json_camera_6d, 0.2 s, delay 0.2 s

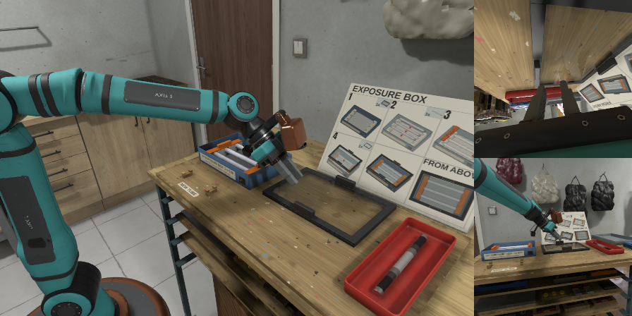R 150 51 752, 64 77 -1, 52 -42 75, 25. Base. Camera 498, -6 -89 -46
{"arm": {"position": [0.150, 0.051, 0.752], "rotation": [-0.572, 0.479, 0.666, 0.518, -0.418, 0.746], "gripper": 0.025}, "base": [0.000, 0.000, 0.000]}

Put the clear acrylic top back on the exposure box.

{"arm": {"position": [0.165, 0.070, 0.713], "rotation": [-0.434, 0.401, 0.807, 0.748, -0.338, 0.571], "gripper": 0.025}, "base": [0.000, 0.000, 0.000]}
